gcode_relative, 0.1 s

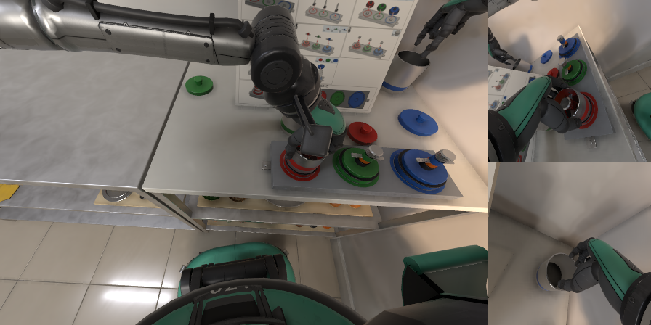R 635 -613 129, 0 1 -100, 92 -39 0, 37, tips 15 12 126, 15 84 125, 6 44 81, -10 40 70, -21 38 61. L 347 -177 73, 1 -2 -100, -3 100 -2, 63, tips 16 -10 124, 21 -88 125, 4 -89 125, -13 -81 122, -28 -83 109. Base. Camera 178 -10 354, 49 -10 -87, -14 -99 4

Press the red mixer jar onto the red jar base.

T1 G91 G1 X0.0 Y0.0 Z0.0 A0.0 B0.0 C0.0 S96.0
T1 M100 (thumb) 0.3 -11.2 -7.3
T1 M100 (index) 1.4 10.8 -6.0
T1 M100 (middle) -0.1 28.7 0.9
T1 M100 (ring) -2.0 35.2 7.7
T1 M100 (little) -4.3 31.1 14.4
T2 G91 G1 X0.0 Y0.0 Z0.0 A0.0 B0.0 C0.0 S48.3
